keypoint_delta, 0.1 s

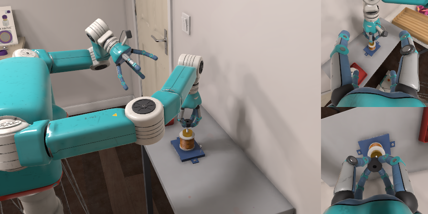R 74 583 883, -3 100 2, 65 1 76, 26, tips 0 -20 122, 20 0 123, 0 20 123, -19 0 123. L -87 426 968, 69 58 -43, -2 -58 -81, 126, tips 0 72 123, 73 0 123, 0 -72 123, -73 0 123. Base. Camera 711, -2 51 86, 100 4 0

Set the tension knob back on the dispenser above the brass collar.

R500503506512499511490499492t500522487i468500479m500468478r531500478 L500500499i499500500m500500500r500500500 B500500500
